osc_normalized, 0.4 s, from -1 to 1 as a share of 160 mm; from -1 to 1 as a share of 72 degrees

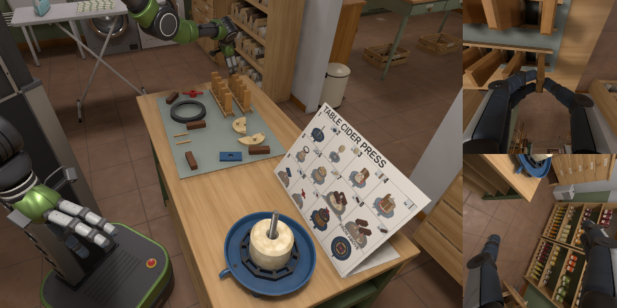R 458 -169 288, 76 10 -64, 63 9 77, 126, tips 0 -75 146, 12 74 147, -12 74 147. L 177 856 117, 14 15 -98, -74 67 0, 5, tips 0 12 144, 12 -11 146, -12 -11 146. Base. Camera 818 -306 773, -36 65 -67, 87 49 1

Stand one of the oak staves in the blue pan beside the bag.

[0.000, 0.000, 0.000, 0.000, 0.000, 0.000, -1.00, 0.000, 0.000, 0.000, 0.000, 0.000, 0.000, 0.000, 0.000, 0.000, 0.054, -0.076, 0.471, 0.000, 0.000, -0.006, 1.00, 0.000, 0.000, 0.000, 0.000, 0.000, 0.000, 0.000, 0.000, 0.000, 0.000, 0.000, 0.000]
